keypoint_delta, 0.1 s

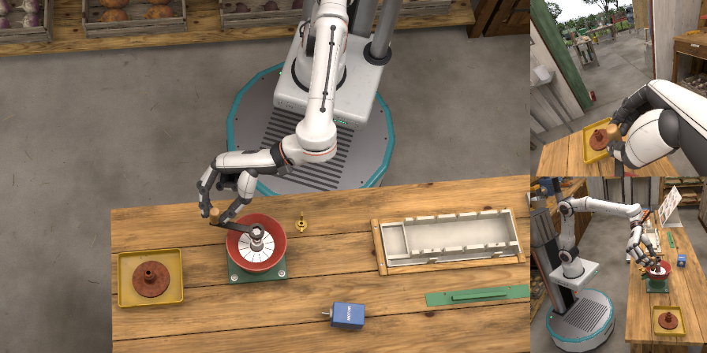R -71 1524 583, -36 68 -63, -87 0 50, 17, tips 20 48 176, 34 87 178, 9 86 177, -15 60 80, -31 59 72. Base. Camera 1764, 2 91 40, 100 -3 0

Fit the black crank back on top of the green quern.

R503507496483504512510505500t507528490i497486495m499489495r500500500l501499500 B500500500
